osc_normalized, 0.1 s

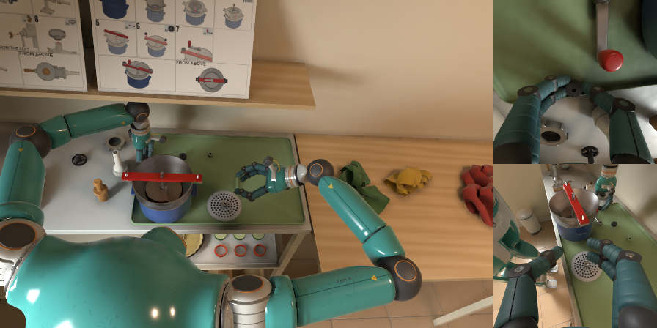R 395 -170 212, 1 83 -56, 100 -2 -1, 35, tips 0 -27 145, 12 25 147, -12 26 146. L 545 192 22, 0 1 -100, -100 -3 0, 19, tips 0 19 146, 12 -15 147, -12 -19 147. Base. Camera -162 -180 1033, 61 1 -79, 18 -98 13

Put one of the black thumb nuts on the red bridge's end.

[0.000, 0.000, 0.000, 0.000, 0.000, 0.000, 0.45, 0.000, 0.000, 0.000, 0.000, 0.000, 0.000, 0.000, 0.000, 0.000, -0.002, -0.006, 0.012, 0.000, 0.000, 0.000, 0.98, 0.000, -0.019, -0.007, 0.000, 0.023, -0.005, 0.000, 0.019, -0.007, 0.000, 0.000, 0.000]
